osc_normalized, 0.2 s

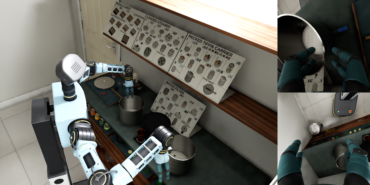R 389 -426 389, 0 0 -100, 0 100 0, 112, tips 19 -66 131, 19 66 131, -19 66 131, -19 -66 131. L 514 393 164, -3 -28 -96, 9 96 -28, 40, tips 19 27 131, 19 -29 131, -19 -30 131, -19 30 131. Base. Camera 56 -949 1317, 29 73 -62, 94 -34 5

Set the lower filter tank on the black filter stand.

[0.000, 0.000, 0.000, 0.000, 0.000, 0.000, -1.00, 0.000, 0.000, 0.000, 0.000, 0.000, 0.000, 0.000, 0.000, 0.000, 0.000, 0.000, 0.000, 0.002, 0.001, -0.173, 0.000, 0.000, 0.000, 0.42, 0.000, -0.010, -0.002, 0.000, 0.018, -0.006, 0.000, 0.021, -0.006, 0.000, -0.018, -0.006, 0.000, 0.000, 0.000]
